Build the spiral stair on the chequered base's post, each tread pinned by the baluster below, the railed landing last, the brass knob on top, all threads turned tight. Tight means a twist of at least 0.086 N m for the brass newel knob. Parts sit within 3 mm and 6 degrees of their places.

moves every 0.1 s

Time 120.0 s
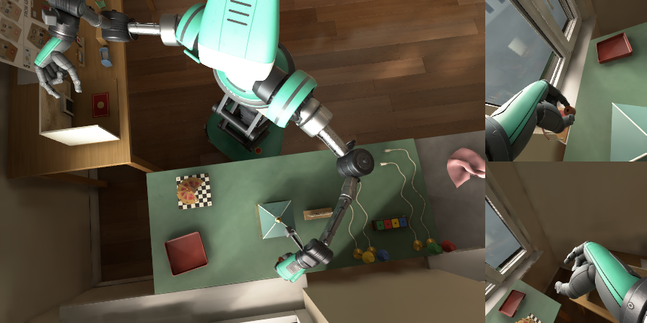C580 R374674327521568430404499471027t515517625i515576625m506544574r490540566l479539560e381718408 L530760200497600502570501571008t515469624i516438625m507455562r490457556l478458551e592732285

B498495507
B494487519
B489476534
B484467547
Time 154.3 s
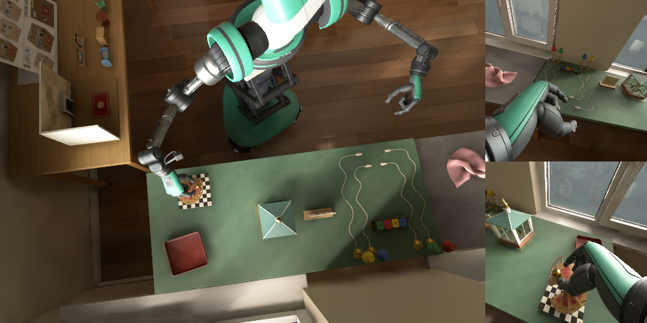C580 R445768269546589506515499401014t514527624i515569626m506544574r490540566l479539559e429768362 L648761350436567462449500586028t515483624i515424625m506457574r490459566l479460559e629761459

hold
Rt501501500i500498500
R501502500t501503500i501496499
R503505500t502512497i502487496m500500497r500501498l500500498
R504507501t500500501i500499500m499500500r500501500l501500500
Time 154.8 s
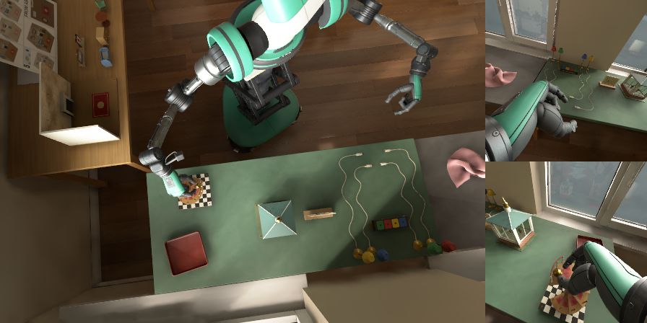C580 R446769269546589506515499401007t516531623i516563625m506544574r490540565l478539559e429769362 L648761350436567462449500586028t515483624i515424625m506457574r490459566l479460559e629761459

R504507501t500506498i500494498m500500499r500500499l501500499
R504507501t499495501i499507502m500500502r500500501l500500501
R503507501m500500501l500500501
R503505500r500500501
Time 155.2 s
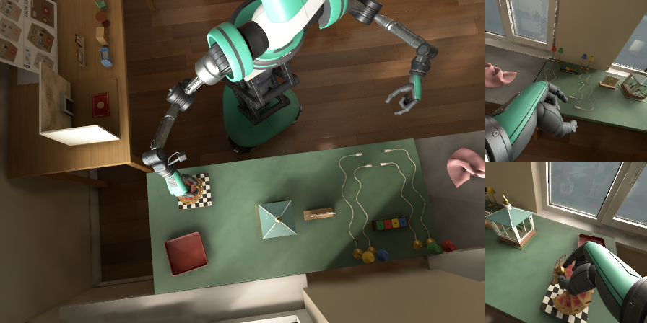C580 R447772269546589506515499401009t515531623i515565625m506544574r490541565l479539559e430770364 L648761350436567462449500586028t515483624i515424625m506457574r490459566l479460559e629761459

R502504500t500498501
R502502500
R501502500
hold
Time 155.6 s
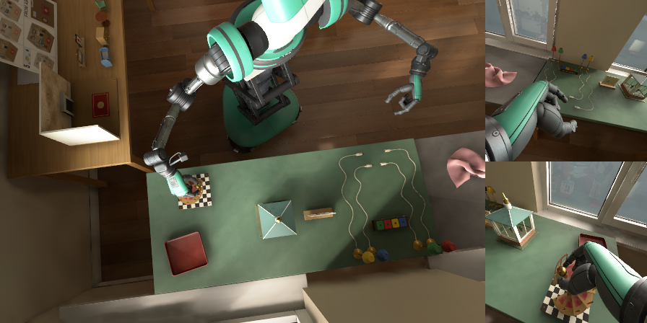C580 R448774269546589506515499401012t515529624i515567626m506544574r490540566l479539560e430770364 L648761350436567462449500586028t515483624i515424625m506457574r490459566l479460559e629761459

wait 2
Rt500505500i500496500
R500499501
Rt500505500i500496500
Rt500505500i500496500
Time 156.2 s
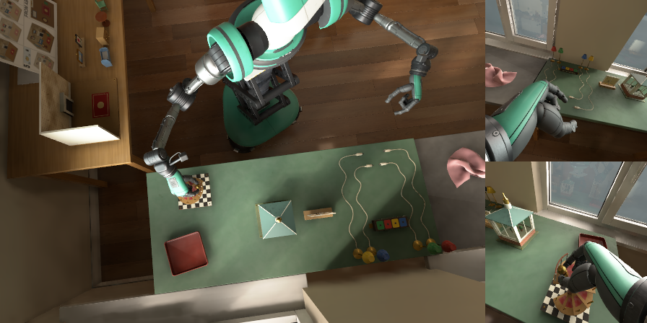C580 R448773270546589506515499401006t515533625i515564626m506544574r490540566l479539560e430770364 L648761350436567462449500586028t515483624i515424625m506457574r490459566l479460559e629761459

Rt500503499i500496499
Rt501509497i501490497m500500498r500500498l500500498
Rt502514495i503484494m500500497r500500497
Rt502515494m500500497l501500497
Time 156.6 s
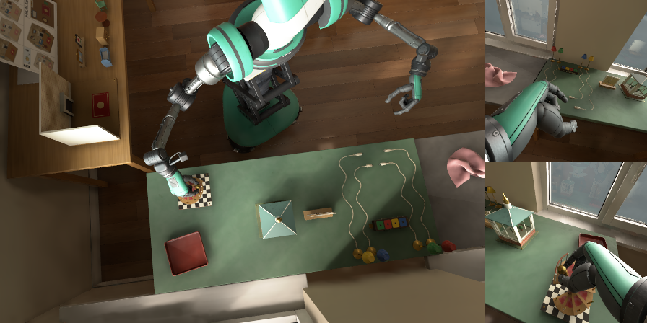C580 R448773270546589506515499401004t515534624i516562626m506544573r490540564l479539558e430770364 L648761350436567462449500586028t515483624i515424625m506457574r490459566l479460559e629761459

Rt502516495i503484495m500500497r500500497
Rm500500497r500500497l501501497
Rm500500497r500500497
Rm500500497r500500497l500500498
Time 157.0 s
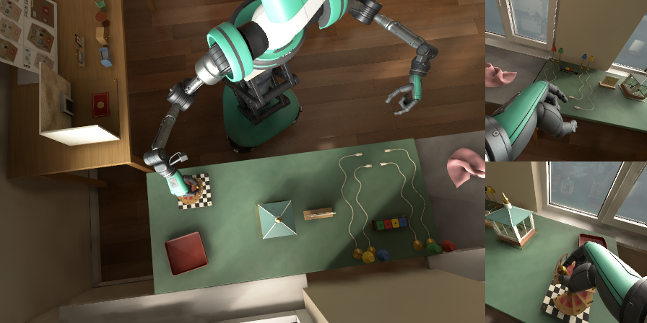C580 R448773269546589506515499401003t515534624i517562626m506544569r490540561l479540555e430770364 L648761350436567462449500586028t515483624i515424625m506457574r490459566l479460559e629761459

Ri501483494m500500497r500500497l500500498
hold
Rm500500497r500501498l500501498
hold
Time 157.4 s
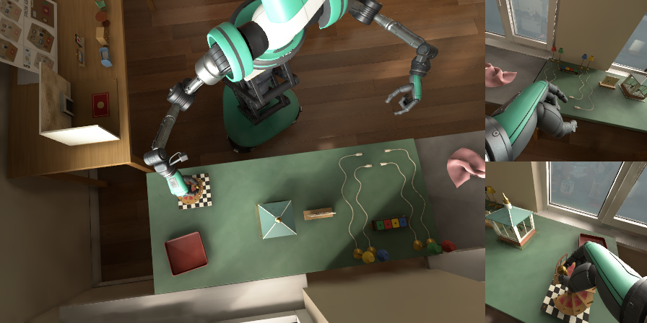C580 R448773269546589506515499401004t515534624i515562626m506544565r490541558l479540552e430770364 L648761350436567462449500586028t515483624i515424625m506457574r490459566l479460559e629761459

hold
R498497500m500501498r499501499l500501499
R496494500500500499500
R494491500500500498500
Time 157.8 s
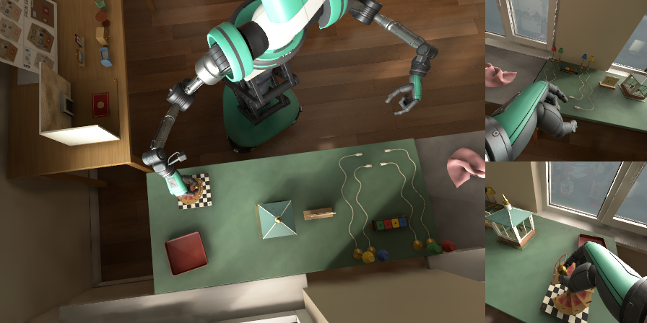C580 R447772269547588506515499401004t515534624i515562626m506545563r490542557l478542551e430770364 L648761350436567462449500586028t515483624i515424625m506457574r490459566l479460559e629761459

R493489499501500495500r500501499
R492487499501500492500
R492487499501500489500
R492489499502500488500
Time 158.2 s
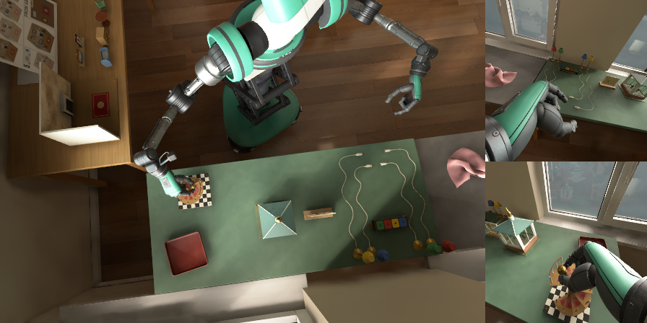C580 R445767269557582507515498401004t515534624i515562626m506545563r490542556l478542551e430769361 L648761350436567462449500586028t515483624i515424625m506457574r490459566l479460559e629761459

R492491499502500488500
R492494498502500488500
R491499498502500487500
R490501498502500487500
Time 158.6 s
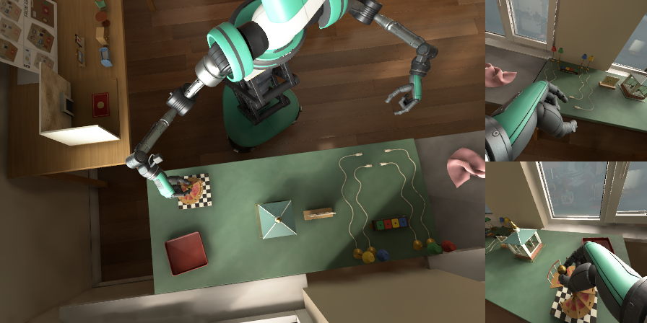C580 R442765269571570509515498401004t515534624i515562626m506545563r490542556l478542551e430769358 L648761350436567462449500586028t515483624i515424625m506457574r490459566l479460559e629761459

R490502498501500488500
R491502498501500489500
R492502498501500490500
R494502498502500492500
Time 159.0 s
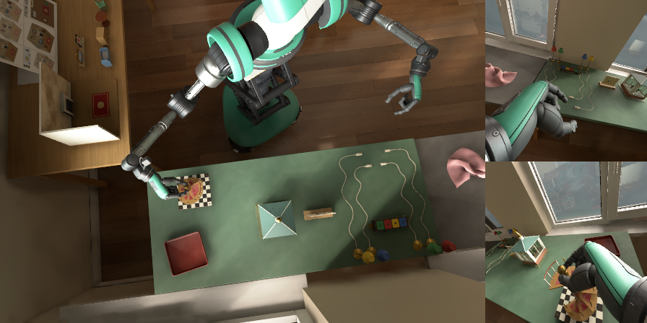C580 R438765268581558511515497401004t515534624i515562626m506545563r490542556l478542551e432769356 L648761350436567462449500586028t515483624i515424625m506457574r490459566l479460559e629761459

R495501499501500494500
R497501500501500496500
R499500500
R500499500500500500500
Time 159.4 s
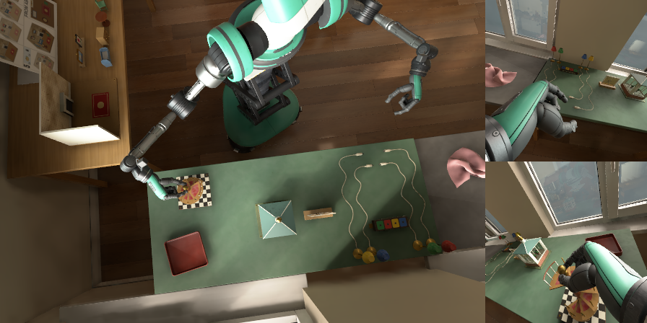C580 R437765268583554511515498401004t515534624i515562626m506545563r490542556l478542551e432768355 L648761350436567462449500586028t515483624i515424625m506457574r490459566l479460559e629761459

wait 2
R500500500
R500501500
R500503501500500501500
R500505501500500502500
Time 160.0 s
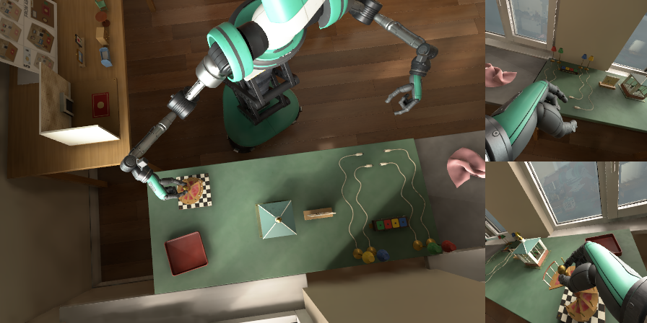C580 R437766267583555511515498401004t515534624i515562626m506545563r490542556l478542551e432768355 L648761350436567462449500586028t515483624i515424625m506457574r490459566l479460559e629761459

R500504501
R500503500
R500503500
R500504500
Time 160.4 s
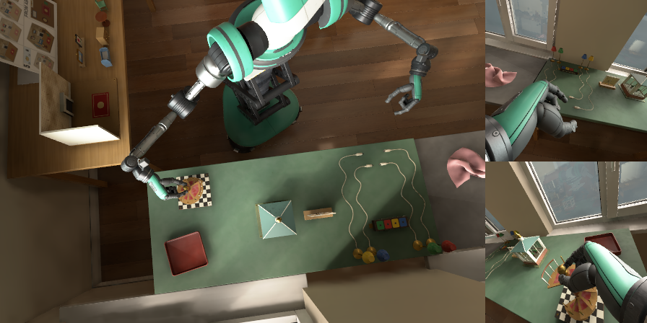C580 R437767268582556511515498401004t515534624i515562626m506545563r490542556l478542551e432769355 L648761350436567462449500586028t515483624i515424625m506457574r490459566l479460559e629761459

R500504500
R500504500
R500504500
R500504500
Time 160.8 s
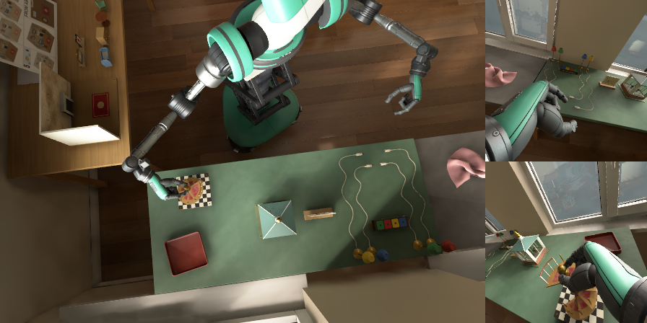C580 R437770268582556511515498401004t515534624i515562626m506545563r490542556l478542551e432769355 L648761350436567462449500586028t515483624i515424625m506457574r490459566l479460559e629761459

R500503500
R500503501
R500500500
hold
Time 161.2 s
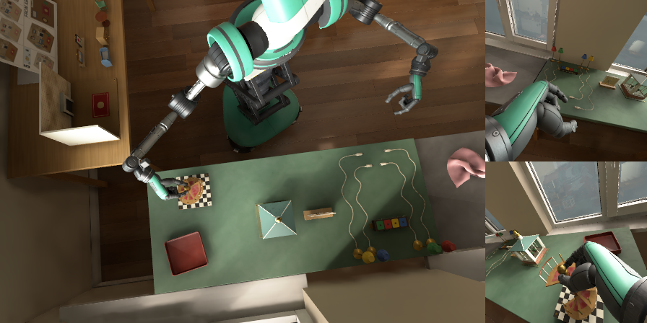C580 R437770268582556511515498401004t515534624i515562626m506545563r490542556l478542551e432769356 L648761350436567462449500586028t515483624i515424625m506457574r490459566l479460559e629761459

hold
hold
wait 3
R500500501500503500500
R500500502500507500500
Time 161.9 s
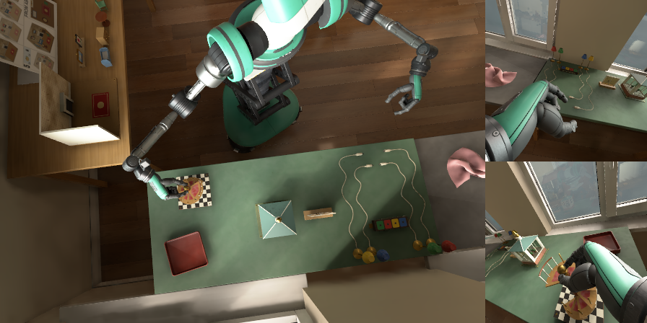C580 R437770268583556509512498401004t515534624i515561626m506545563r490542556l478542551e433770356 L648761350436567462449500586028t515483624i515424625m506457574r490459566l479460559e629761459

R500501502500512500500
R500501503500516500500
R500501503500518500500
R501501503501519500500
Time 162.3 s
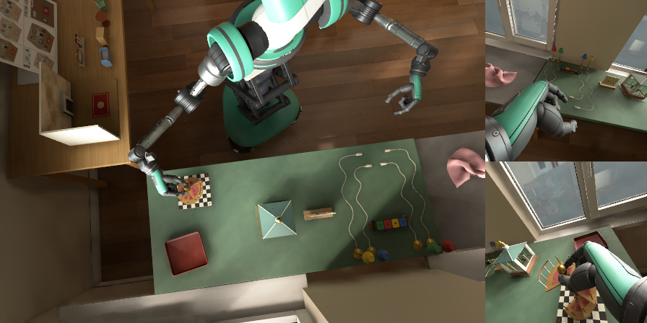C580 R437770268582556491490498401004t516534624i515561626m506545563r490542556l478542551e436776363 L648761350436567462449500586028t515483624i515424625m506457574r490459566l479460559e629761459

R501501503501519500500
R501502503500519500500
R501502503500519500500
R501501503500519500500
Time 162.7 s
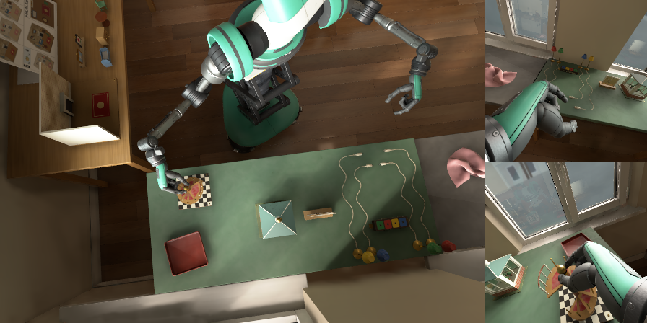C580 R437770268577556469464499407004t516534624i515561626m506545563r490542556l478542551e443782372 L648761350436567462449500586028t515483624i515424625m506457574r490459566l479460559e629761459

R501501503500519500500
R502502503500518500500t500515494r500501500
R502502503500518500500
R502501502500519500500
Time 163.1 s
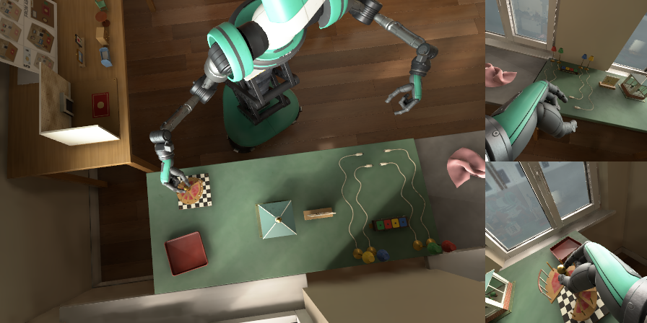C580 R438770269566556450441498419004t516534624i515561626m506545563r490543556l478542551e451786379 L648761350436567462449500586028t515483624i515424625m506457574r490459566l479460559e629761459

R502501502501519500500
R502502502501519500500
R502502502500517500500
R501502502500514500500
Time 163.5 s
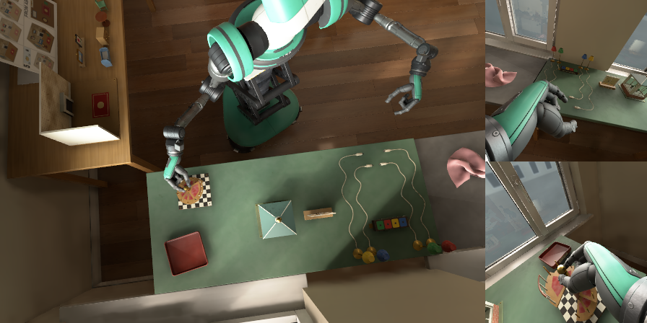C580 R438771269552556436423498436004t515534624i515561626m506545563r490543556l478542551e460789382 L648761350436567462449500586028t515483624i515424625m506457574r490459566l479460559e629761459

R500502501500508500500
hold
R500502500501501499500
hold
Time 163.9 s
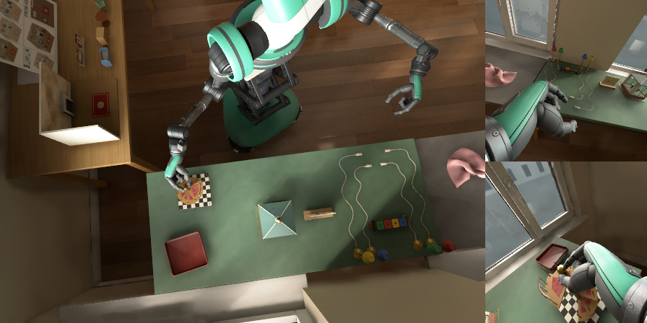C580 R438771269549556433420499440004t515534624i515561626m506545563r490543556l478542551e464790382 L648761350436567462449500586028t515483624i515424625m506457574r490459566l479460559e629761459

hold
R499500500
R499498500
hold
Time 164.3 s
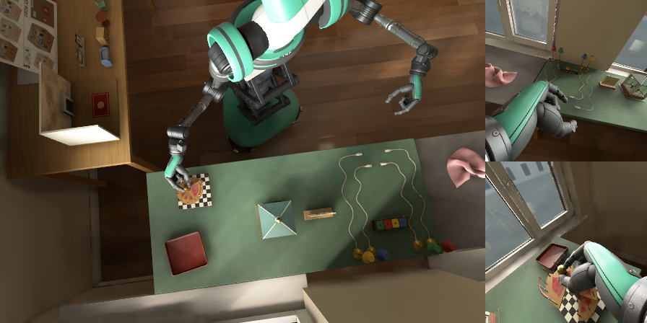C580 R438770269549556433420499440004t515534624i515561626m506545563r490543556l478542551e463790382 L648761350436567462449500586028t515483624i515424625m506457574r490459566l479460559e629761459

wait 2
R500497501
R500496501
R499496500
R499496501
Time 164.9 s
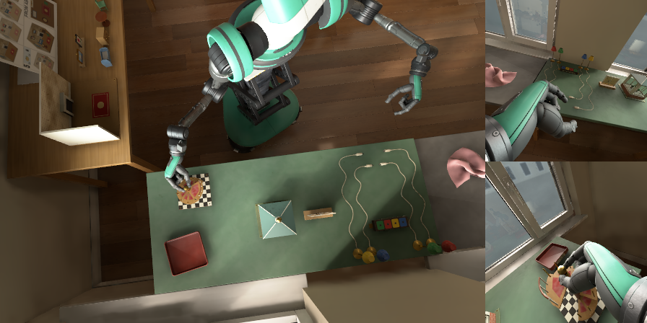C580 R438770269549556434420500440004t514534624i515561626m506545563r490543556l478542551e463790382 L648761350436567462449500586028t515483624i515424625m506457574r490459566l479460559e629761459

hold
hold
R500498501t502512497i502488496
R500499501t501504499i501496499
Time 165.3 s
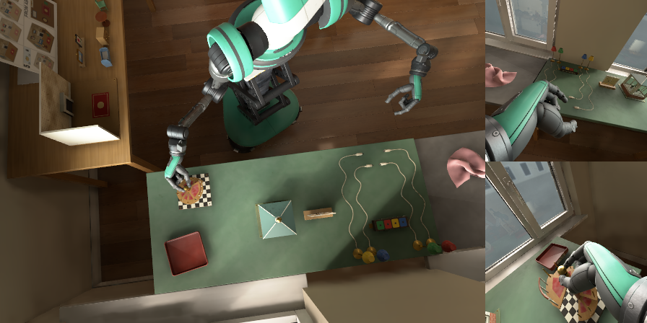C580 R438770269549556433420500440005t513533624i515561626m506545563r490543556l478542551e463790382 L648761350436567462449500586028t515483624i515424625m506457574r490459566l479460559e629761459

Rt500499500i500501500
R500500501500499501500t500499500i500501500
R499499500501494502500t500498500i499502500
R499499499503489504500i500502500
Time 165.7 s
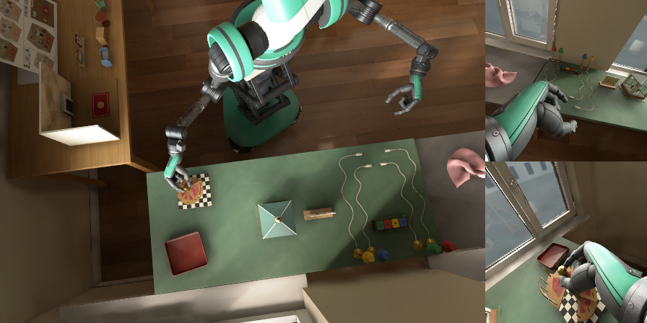C580 R438770269551558436423498436008t513531624i515564626m506545563r490543556l478542551e462790382 L648761350436567462449500586028t515483624i515424625m506457574r490459566l479460559e629761459

R498499498505483506500t501495500i500505500m500500502r500499501l500499501
R498499497506479507500t501495500r500500503l500500503
R498499497506477508500t501495500m500499507r500499504l500499503
R499498497506476509500m500497506r500499503l501498506
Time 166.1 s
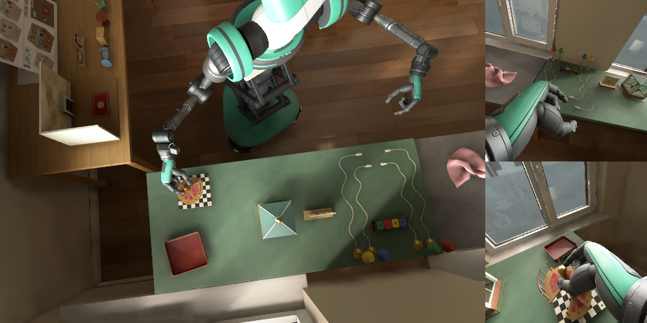C580 R438770268560568458445497416016t514526624i515569626m506544567r490542560l478541554e448785378 L648761350436567462449500586028t515483624i515424625m506457574r490459566l479460559e629761459

R499498497506475510500t501499500m500499506r500497504
R500497497505475510500m500500505r500498504l500500503
R500497497503475510500r500498503l500500502
R500497497502475510500r500500502
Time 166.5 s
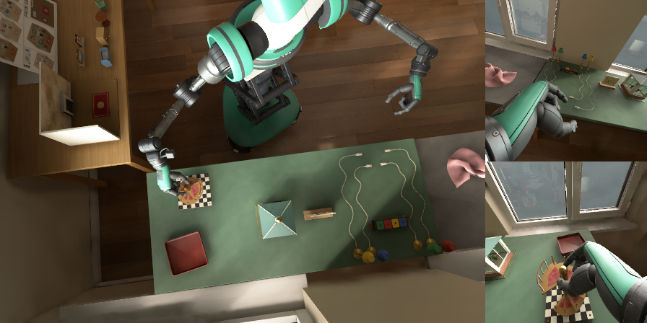C580 R438769268560578484479497402016t515525624i515569626m506543573r490539564l478539559e435776371 L648761350436567462449500586028t515483624i515424625m506457574r490459566l479460559e629761459

R501498497502475511500r500500502
R501498497501475511500m500500501
R502498497500475511500
R502497498499475511500
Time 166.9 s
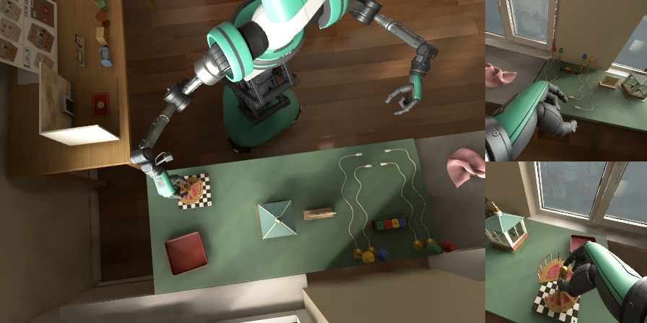C580 R438769268549587505515497401016t515525624i515569626m507543574r490540565l478539559e428768362 L648761350436567462449500586028t515483624i515424625m506457574r490459566l479460559e629761459

R502497498498475511500
R502497498497475511500
R502498499496475510500
R503498500495475510500
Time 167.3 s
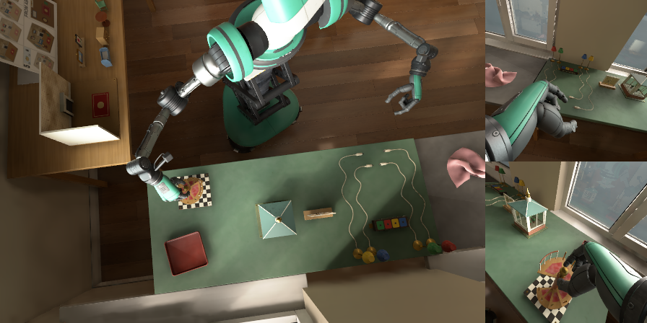C580 R438768268531594515549497413016t515525624i515569626m507543574r490540565l478539559e424760355 L648761350436567462449500586028t515483624i515424625m506457574r490459566l479460559e629761459

R503499500494475509500
R502498500493475509500
R502498500493475508500
R502498501492475508500
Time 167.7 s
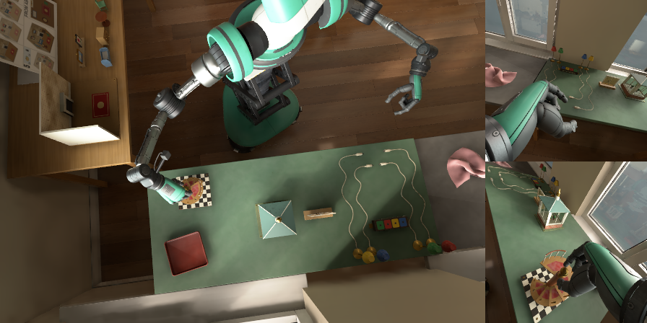C580 R439767267514598513577498436016t515525624i515569626m507543574r490540565l478539559e422754350 L648761350436567462449500586028t515483624i515424625m506457574r490459566l479460559e629761459

R502499501491475506500
R502499502491476505500
R501499501492477504500
R501499501492479504500
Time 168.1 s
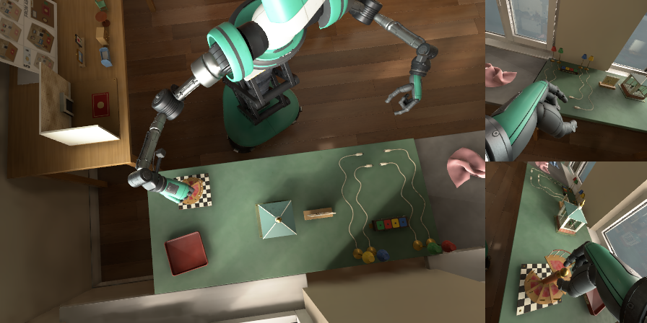C580 R439767268504600504594498465016t515525624i515569626m507543574r490540565l478539559e422751348 L648761350436567462449500586028t515483624i515424625m506457574r490459566l479460559e629761459

R501499501493483503500
R501499501495488503500
R500499501497493502500
hold
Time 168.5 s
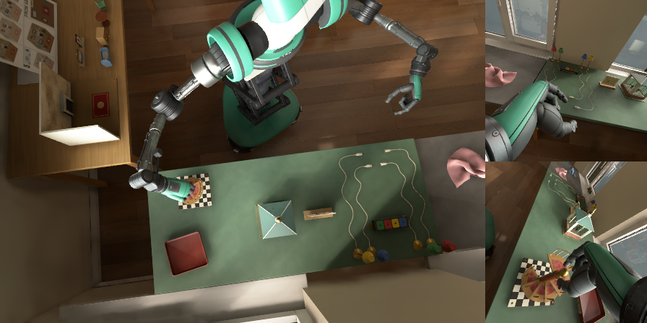C580 R439767268500600497598500480016t515525624i515569626m507543574r490540565l478539559e422749347 L648761350436567462449500586028t515483624i515424625m506457574r490459566l479460559e629761459

hold
hold
R500500499t500501500i500497499
R500500498t501504499i501493498m500500499r500501500
R498500492t500501501i500497500m500501500r500501501
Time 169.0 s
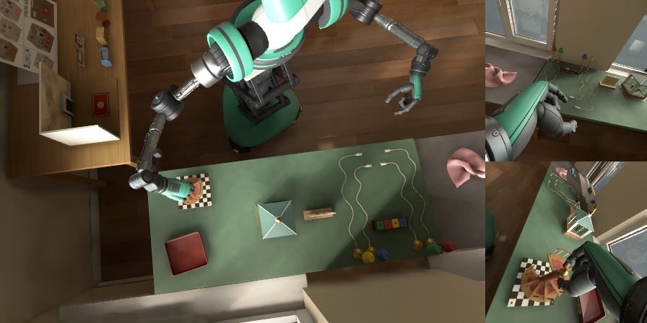C580 R439767267500600497598500480011t515527624i516564625m507543574r490540565l478539559e422749346 L648761350436567462449500586028t515483624i515424625m506457574r490459566l479460559e629761459

R497500487t500501500i500499500
R497500487t500506499i500494499m500500499r500500499l501500499
R498499491t500501500i500499500m500500501r500499500l500500501
R499499496500500500500t500505499i500495499m500500499r500500499l501500500
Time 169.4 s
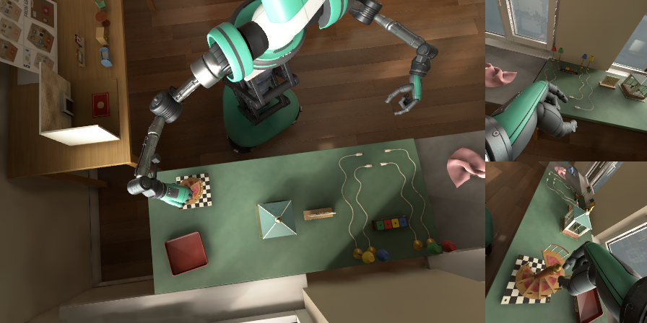C580 R438767263500600497598499480007t515530624i516561625m507544573r490540565l479539559e422745343 L648761350436567462449500586028t515483624i515424625m506457574r490459566l479460559e629761459

Rt500498501i499504501m500500501r500500501l500500501
hold
hold
R507501500i500501500
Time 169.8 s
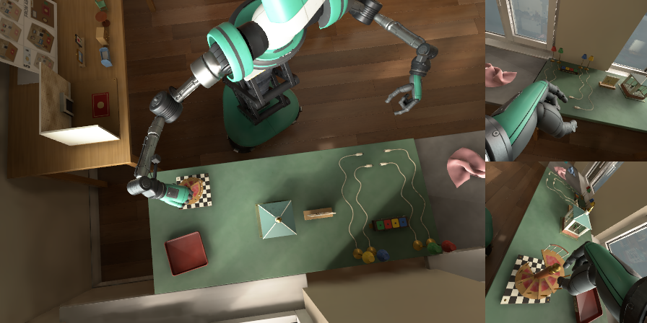C580 R438767262500600497598499480010t515529624i515565626m507544574r490540566l479539560e422745343 L648761350436567462449500586028t515483624i515424625m506457574r490459566l479460559e629761459

R512501501
R510501509
R505500518
R505500523
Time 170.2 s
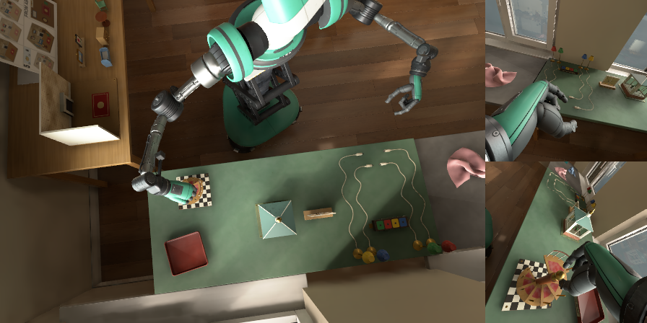C580 R441768266500600497598500480015t509524625i515565625m507544574r490540566l479539560e422749345 L648761350436567462449500586028t515483624i515424625m506457574r490459566l479460559e629761459

R507499523t506503500e497512517
R495499517t508508499e493501514
R480499507t505508499e491491508
R480500493t501502500
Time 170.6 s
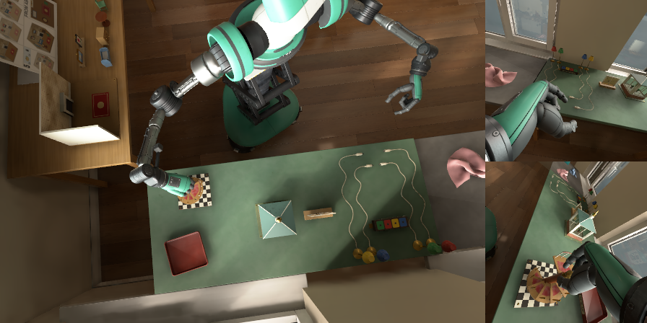C580 R438767272500600497598499480009t517530624i515565625m507544574r490540566l479539560e420750351 L648761350436567462449500586028t515483624i515424625m506457574r490459566l479460559e629761459

R490501481t499499500
R493500477t498498500
R491500477
R505500485i500494499
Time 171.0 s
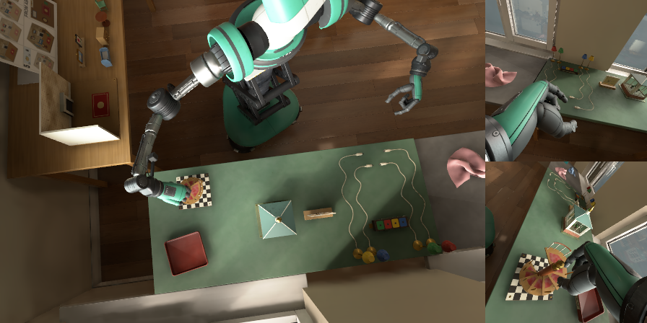C580 R435767264500600498598499480012t515529624i515567626m507544574r490540566l479539560e420744345 L648761350436567462449500586028t515483624i515424625m506457574r490459566l479460559e629761459

R521500494
R521500508i500499500
R510499518
R506500523
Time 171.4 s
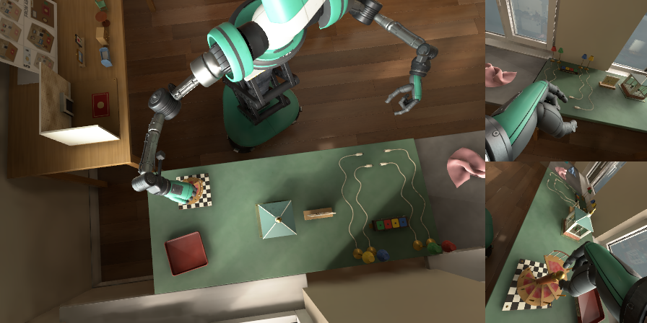C580 R441767266500600497598500480015t510524625i515565625m507544574r490540566l479539560e420746346 L648761350436567462449500586028t515483624i515424625m506457574r490459566l479460559e629761459

R507500522
R495499516t507508500
R480499507t504508499
R480500493t501502500
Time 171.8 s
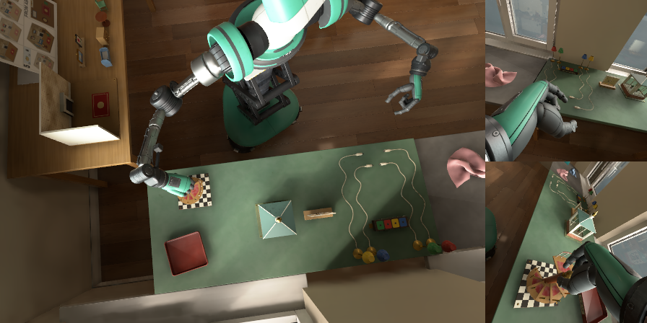C580 R438768272500600497598499480009t516530624i515565625m507544574r490540566l479539560e420750351 L648761350436567462449500586028t515483624i515424625m506457574r490459566l479460559e629761459

R489501482t499500500
R493500477t499499500
R491500477t499499500
R505500485i500493499
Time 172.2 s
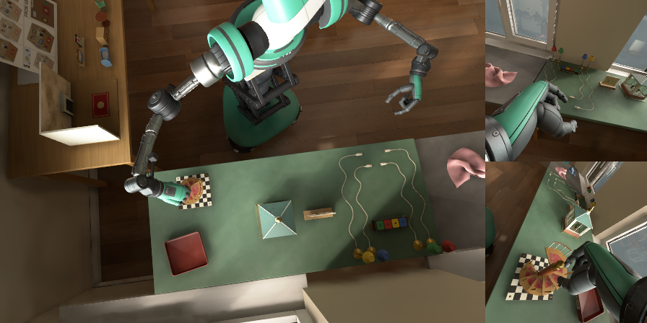C580 R435768263500600498598499480011t515529624i515566626m507544574r490540566l479539560e420744345 L648761350436567462449500586028t515483624i515424625m506457574r490459566l479460559e629761459

R521500494i500497499e500497498
R521499508i500500499e498506507
R510499518i500501500
R506500523
